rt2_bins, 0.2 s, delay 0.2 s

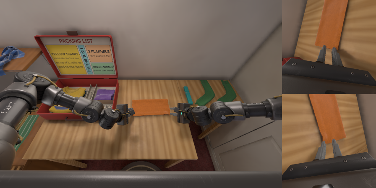R 479 -200 56, 53 40 -75, 82 -3 56, 22. L 473 63 63, 58 -41 -70, -79 -5 -62, 20. Base. Head 0 52. Camera 125 0 686, 62 0 -79, 0 -100 0

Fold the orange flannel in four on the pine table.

0 129 128 139 129 142 112 205 128 129 139 126 138 132 196 128 128 128 128 128
